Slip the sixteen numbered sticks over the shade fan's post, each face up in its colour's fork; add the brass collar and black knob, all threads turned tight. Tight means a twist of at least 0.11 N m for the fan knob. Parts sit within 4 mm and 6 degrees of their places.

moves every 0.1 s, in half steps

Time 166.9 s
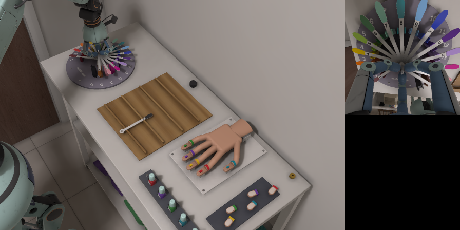C550 R434741524500600503521503402013t500486633i512507633m486507633e409622460

R505458488500498500500m497502500
R514456453500488500500m499501500
R527466415500472500500i501501500
R535484394499448498500
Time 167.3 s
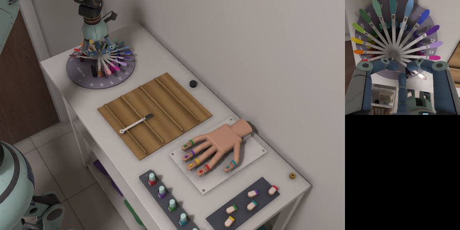C550 R437733514499600504531504405021t500481633i516509633m484509633e409613452

R536500390497428497500
R532508399497420497500
R529508407497416497500
R526506412497414497500
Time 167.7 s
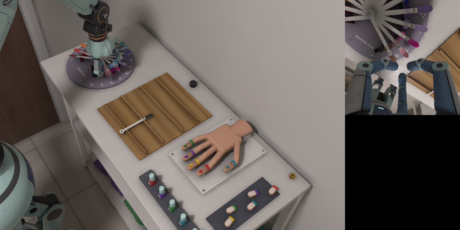C550 R444734492500600503578502437021t500481633i516510633m484509633e413605442

R527506415497414497500
R526506418497416497500
R526506418497416499500
R527506415497416499500
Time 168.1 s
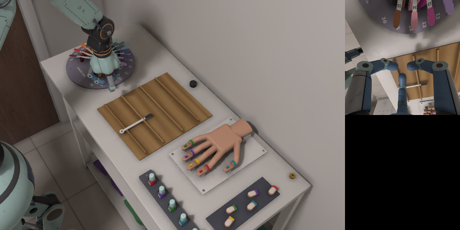C550 R449735474500600502600500495021t500481633i516510633m484509633e416602434

R529508413497416499500
R530508406497416497500
R532510399497418497500
R533518395496432499500
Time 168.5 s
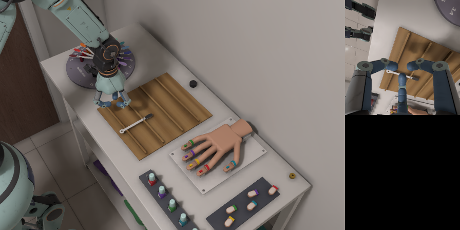C550 R456737453500600501584499554021t500481633i516510633m484509633e419600425

R532528399496450499500
R522542432497472499500
R509548470
R501534491
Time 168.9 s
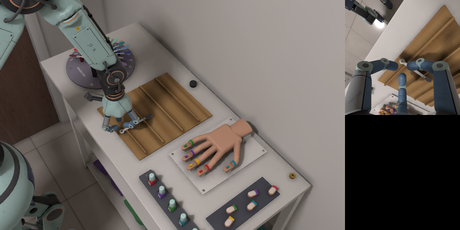C550 R460745438500600500569500572021t500481633i516510633m484509633e427603421

hold
R500500500500500500500
R500500500
hold
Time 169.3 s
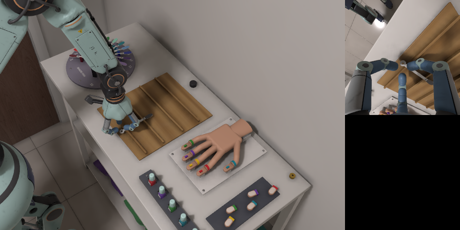C550 R460746438500600500569500573021t500481633i516510633m484509633e428604422

R501502502
R501512502500498500500
R503522501500496500500
R503526503
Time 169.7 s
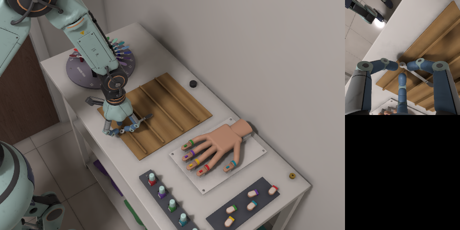C550 R461749438500600500568500573021t500481633i516510633m484509633e430606423

R503524503
R503514501
R500504500
hold
